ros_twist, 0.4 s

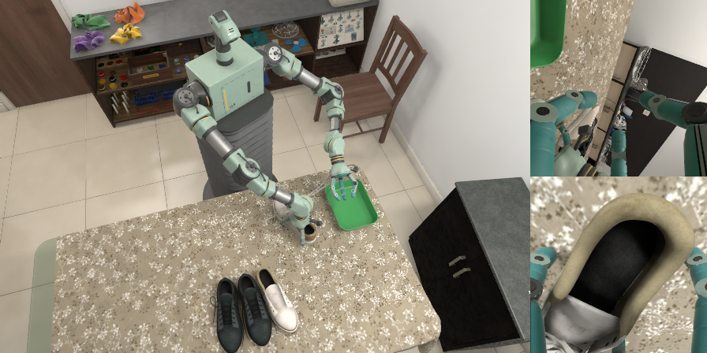R 591 -60 53, 0 0 -100, 4 -100 0, 142, tips 0 -82 147, 71 41 146, -71 41 146. L 662 139 236, 82 -45 -36, 57 54 61, 55, tips 0 35 147, 31 -18 146, -31 -18 147. Base. Camera 994 -568 1564, -41 32 -85, 64 77 -1

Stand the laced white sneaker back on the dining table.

right_twist: {linear: {x: 0.000, y: 0.000, z: 0.000}, angular: {x: 0.00, y: 0.00, z: 0.00}}
right_gripper: {position: 0.119}
right_thumb: {thumb_x: 0.000, thumb_y: 0.037, thumb_z: 0.001}
right_index: {index_x: -0.035, index_y: -0.022, index_z: 0.001}
right_middle: {middle_x: 0.036, middle_y: -0.022, middle_z: 0.002}
left_twist: {linear: {x: 0.000, y: 0.000, z: 0.000}, angular: {x: 0.00, y: 0.00, z: 0.00}}
left_gripper: {position: 0.055}
left_thumb: {thumb_x: 0.000, thumb_y: 0.000, thumb_z: 0.000}
left_index: {index_x: 0.000, index_y: 0.000, index_z: 0.000}
left_middle: {middle_x: 0.000, middle_y: 0.000, middle_z: 0.000}
cmd_vel: {linear: {x: 0.000, y: 0.000}, angular: {z: 0.000}}
